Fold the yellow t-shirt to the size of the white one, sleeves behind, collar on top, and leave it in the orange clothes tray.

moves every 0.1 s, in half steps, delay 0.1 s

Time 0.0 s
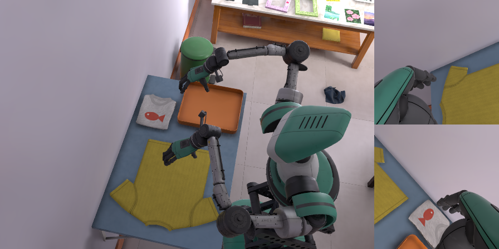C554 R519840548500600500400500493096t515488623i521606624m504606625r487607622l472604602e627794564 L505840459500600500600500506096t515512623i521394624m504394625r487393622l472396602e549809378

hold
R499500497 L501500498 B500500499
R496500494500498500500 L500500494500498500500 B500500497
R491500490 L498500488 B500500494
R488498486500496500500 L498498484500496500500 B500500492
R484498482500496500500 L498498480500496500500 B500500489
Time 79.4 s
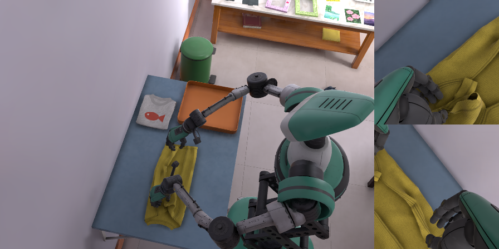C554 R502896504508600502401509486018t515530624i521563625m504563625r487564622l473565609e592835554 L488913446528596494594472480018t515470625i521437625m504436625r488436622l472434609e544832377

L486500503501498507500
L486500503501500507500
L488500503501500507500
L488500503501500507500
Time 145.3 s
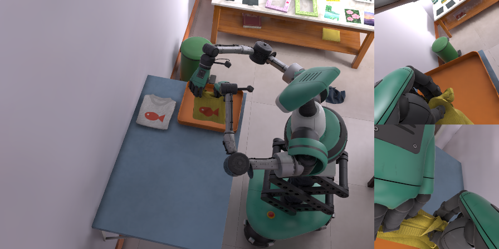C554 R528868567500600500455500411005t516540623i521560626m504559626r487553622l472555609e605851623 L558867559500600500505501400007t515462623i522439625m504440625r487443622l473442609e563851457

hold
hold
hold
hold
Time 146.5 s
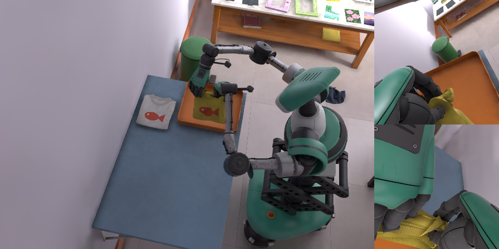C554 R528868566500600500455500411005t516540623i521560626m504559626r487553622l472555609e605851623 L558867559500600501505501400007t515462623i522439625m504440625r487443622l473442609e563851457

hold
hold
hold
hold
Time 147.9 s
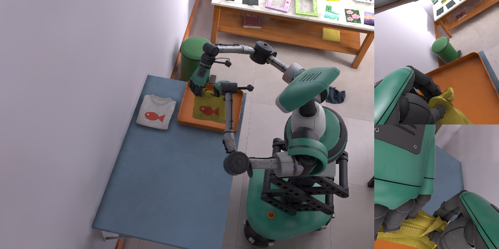C554 R528868569500600500455500411005t516540623i521560626m504559626r487553622l472555609e606852624 L558867562500600501505501400007t515462623i522439625m504440625r487443622l473442609e563850459

R508506527 L507506529
R506508526 L506508526
R505510524 L505512524
R504512521500498500500 L506512522
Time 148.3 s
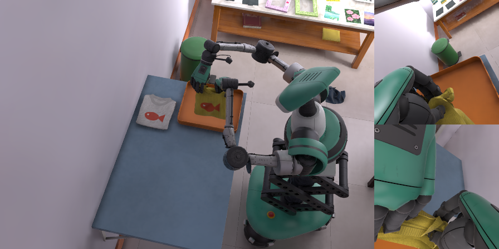C554 R530870575500600500455500411005t516540623i521560626m504559626r487553622l472555609e609853627 L560868568500600500505500400007t515462623i522439625m504440625r487443622l473442609e562850465

R504512517 L506512518500498500500
R505512515 L505512515
R503516512 L503516512
R502518512 L503520512
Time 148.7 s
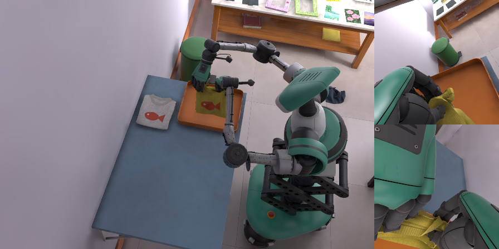C554 R531873579500600500455500410005t516540623i521560626m504559626r487553622l472555609e611855629 L561871572500600500506500400007t515462623i522439625m504440625r487443622l473442609e562851468

R502524510 L502524510
R501528507 L501528507
R501532507 L502530505
R501532507 L504532506e500508500
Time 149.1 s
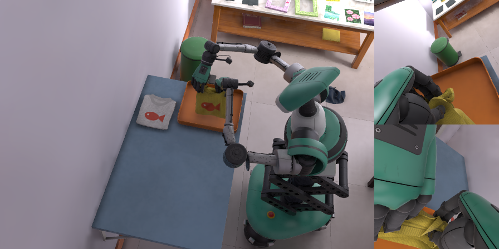C554 R531878581500600500455500410005t516540623i521560626m504559626r487553622l472555609e613857631 L561876574500600500506500400007t515462623i522439625m504440625r487443622l473442609e562853469

R503532508 L503534508
R503530508 L503532508
R502532510e511506509 L502532510
R502530510 L504532510
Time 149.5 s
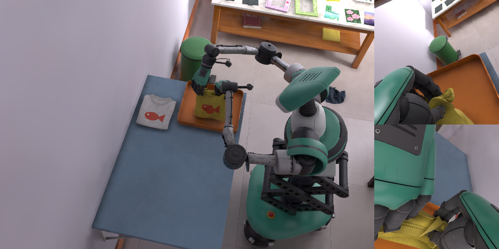C554 R532885583500600500455500410005t516540623i521560626m504559626r487553622l472555609e615860632 L561883576500600500506500400007t515462623i522439625m504440625r487443622l473442609e562856469

R503530512 L503532512
R503530512 L503530512
R503532514 L503532514
R503532514 L503532514
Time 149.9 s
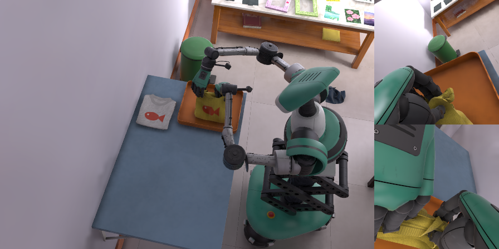C554 R532892585500600500455500411005t516540623i521560626m504559626r487553622l472555609e617862633 L562890578500600500506500400007t515462622i522439625m504440625r487443622l473442609e562859471

R503532514 L503530514
R503530514 L505530513
R503528514 L503530512
R503526512 L503528512e502504510
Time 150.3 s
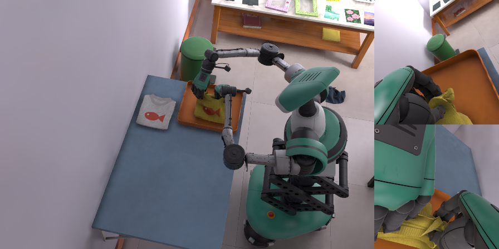C554 R533899588500600500455500410005t516540623i521560626m504559626r487553622l472555609e619865634 L563897581500600500506500400007t515462622i522439625m504440625r487443622l473442609e563863473

R502524512 L503526512
R502524512 L503524512
R503526512 L504526510
R504524510 L502524510
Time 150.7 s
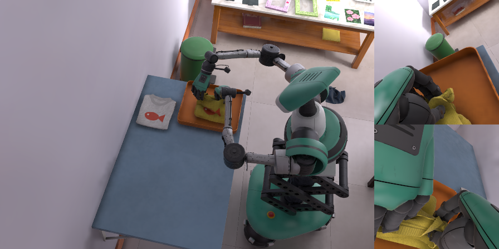C554 R533903591500600500455500411005t516540623i521560626m504559626r487553622l472555609e621867635 L563902584500600500506500400007t515462622i522439625m504440625r487443622l473442609e563864475

R502522510 L502522510
R502520510 L503520512
R502520512 L503522512
R502520512 L502520510
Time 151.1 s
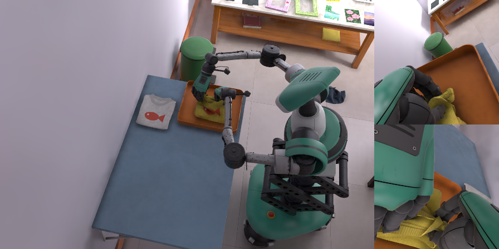C554 R534909593500600500455500410005t516540623i521560626m504559626r487553622l472555609e622868636 L564908586500600500506500400007t515462622i522439625m504440625r487443622l473442609e564866478

L502512505
hold
hold
R500500500
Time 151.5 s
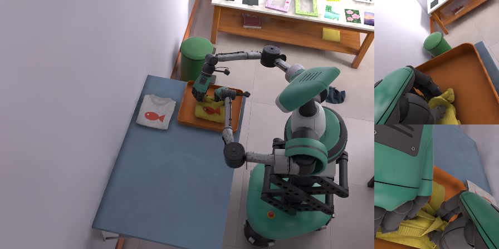C554 R534912595500600500455500411005t516540623i521559626m504559626r487553622l472555609e623869636 L564910588500600500506500400007t515462622i522439625m504439625r487443622l473442609e564868479

hold
hold
L498500499
R500500500
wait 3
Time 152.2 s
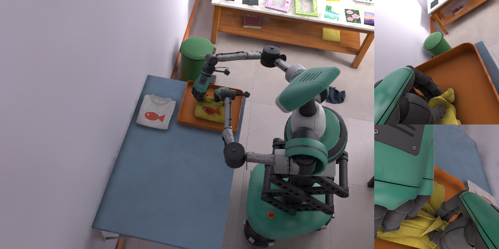C554 R534912595500600500455500410005t516540623i521559626m504559626r487553622l472555609e623869636 L564911588500600500506500400007t515461622i522439625m504439625r487443622l473442609e564868479

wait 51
R500500506 L502498505498500499500
R502498512 L503498512
R502498516 L505498515
R504498517 L505498515
R503496514499502502500 L505498515
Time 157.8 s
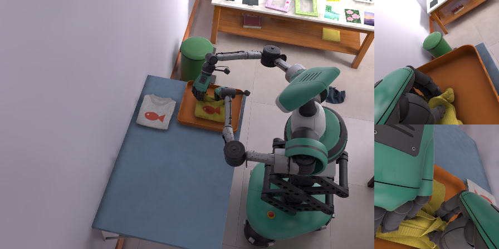C554 R534912597500600500455500410005t516540623i521559626m504559626r487553622l472555609e623869636 L564910590500600500506500400007t515461622i522439625m504439625r487443622l473442609e565868481

R503496514 L505498515
R501500513500500500500 L503500512
R502506512 L504504510
R501506509 L503506508
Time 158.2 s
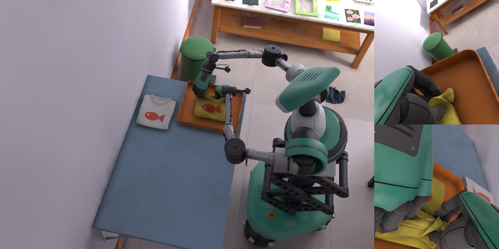C554 R535911600500600500455500411005t516540623i521559626m504559626r487553622l472555609e625869637 L565910593500600500506500400007t515461622i522439625m504439625r487443622l473442609e566867484

R501506509 L503506508
R501504509 L504506510
R501506509 L505506509
L502504505
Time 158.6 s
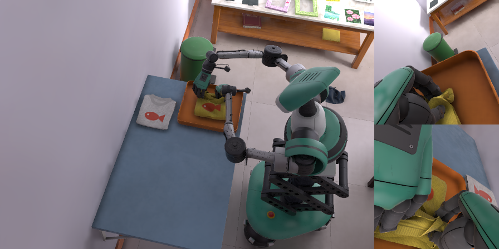C554 R535913602500600500455500411005t516540623i521559626m504559626r487553622l472555609e625870637 L565912595500600500506500400007t515461622i522439625m504439625r487443622l473442609e566868486

hold
R500498500
hold
hold
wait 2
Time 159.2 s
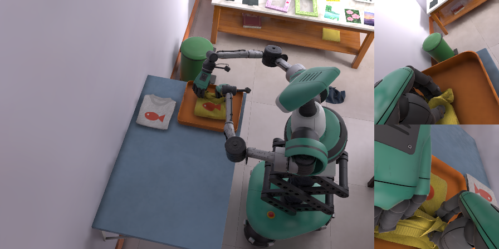C554 R535913602500600500455500411005t516540623i521559626m504559626r487553622l472555609e625870637 L566912595500600500506500400007t515461622i522439625m504439625r487443622l473442609e567868487

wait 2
R500502500 L502502501
R500506500 L502504501
R500508500 L502506501500502500500
R502508501 L501508498
R503508499e501496503 L501508498
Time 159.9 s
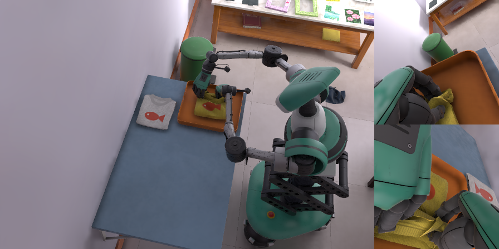C554 R535915602500600500455500411005t516540623i521559625m504559625r487553622l472555609e625870637 L566913595500600500505500400007t515461622i522439625m504439625r487443621l473442609e567869487

R501508498 L500508500
R500506500
hold
hold
hold
